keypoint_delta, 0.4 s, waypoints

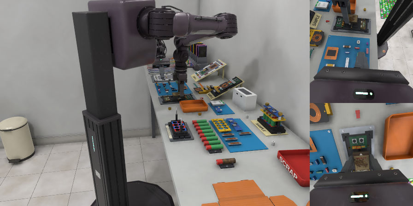R 129 494 1312, 0 100 0, 10 0 -100, 49. L 32 458 1506, 7 73 -68, -99 0 -10, 0. Base. Camera 1391, -1 39 92, 100 3 0

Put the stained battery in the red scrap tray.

R563487384518500489481499510 L500500499 B500500500
